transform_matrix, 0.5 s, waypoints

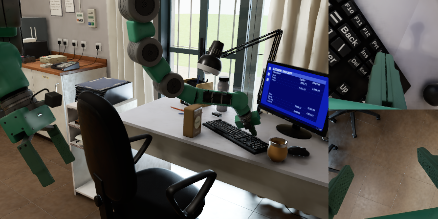R 280 -257 1012, 43 22 -88, 63 -77 12, 104. L 217 812 726, 19 52 -83, 87 30 39, 0. Camera 819 -517 1332, -64 70 -32, 73 68 1
right matrix: 0.645 0.631 0.432 0.280 0.605 -0.766 0.216 -0.257 0.468 0.122 -0.876 1.012; gripper: 0.104
left matrix: -0.453 0.871 0.191 0.217 0.797 0.299 0.525 0.812 0.400 0.390 -0.830 0.726; gripper: 0.000

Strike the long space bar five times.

right matrix: 0.645 0.630 0.432 0.280 0.604 -0.767 0.216 -0.257 0.468 0.122 -0.875 1.012
left matrix: -0.085 0.970 -0.228 0.080 0.894 0.175 0.413 0.799 0.440 -0.168 -0.882 0.742
